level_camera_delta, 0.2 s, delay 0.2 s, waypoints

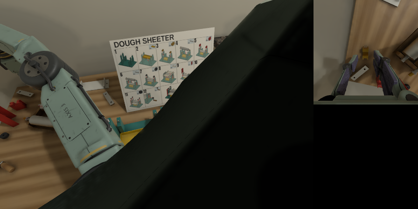R -572 465 458, 0 100 1, 49 0 -87, 42. Base. Head -44 55. Camera 1336, 0 82 57, 100 0 0

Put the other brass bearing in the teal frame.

R500522501500499500500 B500500500 E500500
